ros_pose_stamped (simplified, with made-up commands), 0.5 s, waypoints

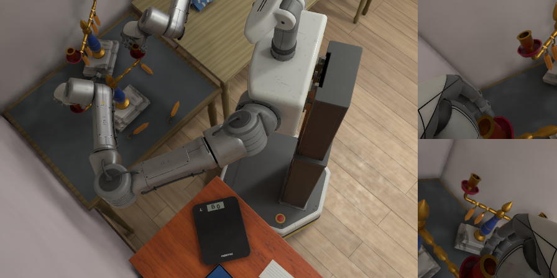R 605 -86 293, 0 0 -100, 99 -17 0, 37, tips 14 24 134, 25 78 135, 6 77 135, -11 78 132. L 731 186 294, -1 0 -100, -98 19 1, 38, tips 14 -24 134, 25 -77 135, 6 -78 135, -11 -78 131. Base. Camera -29 705 1702, 17 -34 -92, -95 -31 -7
right_pose: {position: {x: 0.6053, y: -0.0864, z: 0.2930}, orientation: {x: -0.764, y: -0.645, z: -0.001, w: 0.000}}
right_gripper: {position: 0.0374}
right_thumb: {thumb_x: 0.0142, thumb_y: 0.0240, thumb_z: 0.1341}
right_index: {index_x: 0.0252, index_y: 0.0777, index_z: 0.1352}
right_middle: {middle_x: 0.0062, middle_y: 0.0773, middle_z: 0.1349}
right_ring: {ring_x: -0.0113, ring_y: 0.0781, ring_z: 0.1317}
left_pose: {position: {x: 0.7312, y: 0.1863, z: 0.2936}, orientation: {x: 0.636, y: -0.772, z: -0.001, w: 0.004}}
left_gripper: {position: 0.0377}
left_thumb: {thumb_x: 0.0141, thumb_y: -0.0237, thumb_z: 0.1342}
left_index: {index_x: 0.0248, index_y: -0.0773, index_z: 0.1353}
left_middle: {middle_x: 0.0061, middle_y: -0.0777, middle_z: 0.1355}
left_ring: {ring_x: -0.0114, ring_y: -0.0781, ring_z: 0.1312}
base: {forward: 0.0000, left: 0.0000, turn_left: 0.000}

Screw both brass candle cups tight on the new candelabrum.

right_pose: {position: {x: 0.6051, y: -0.0866, z: 0.2932}, orientation: {x: -0.764, y: -0.645, z: -0.001, w: 0.000}}
right_gripper: {position: 0.0373}
right_thumb: {thumb_x: 0.0141, thumb_y: 0.0245, thumb_z: 0.1341}
right_index: {index_x: 0.0252, index_y: 0.0772, index_z: 0.1352}
right_middle: {middle_x: 0.0062, middle_y: 0.0772, middle_z: 0.1349}
right_ring: {ring_x: -0.0113, ring_y: 0.0772, ring_z: 0.1317}
left_pose: {position: {x: 0.7314, y: 0.1848, z: 0.2942}, orientation: {x: 0.703, y: -0.711, z: 0.001, w: -0.001}}
left_gripper: {position: 0.0367}
left_thumb: {thumb_x: 0.0141, thumb_y: -0.0247, thumb_z: 0.1342}
left_index: {index_x: 0.0248, index_y: -0.0771, index_z: 0.1353}
left_middle: {middle_x: 0.0061, middle_y: -0.0767, middle_z: 0.1355}
